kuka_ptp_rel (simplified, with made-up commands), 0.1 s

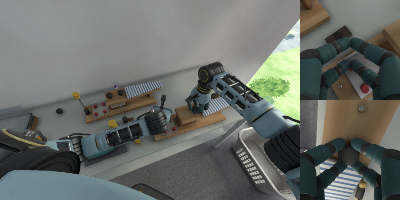R joints 69 6 -75 56 66 -89 -9, 554 -31 931, -1 -1 -100, 55 84 -1, 7, tips 19 -14 129, 19 9 129, -19 8 130, -19 -12 130. L joints 11 24 -47 118 -11 -84 148, 477 112 913, 67 8 -74, 13 -99 0, 0, tips 19 7 130, 19 -6 130, -19 -6 130, -19 7 130. Torso joints 775. Base. Head 23 52. Camera 125 30 1469, 57 24 -79, 39 -92 0

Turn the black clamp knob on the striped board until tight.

R: PTP_REL {A1 -0.06, A2 -0.25, A3 0.16, A4 -0.38, A5 -0.30, A6 -0.15, A7 11.98}
R: GRIP(0.0)
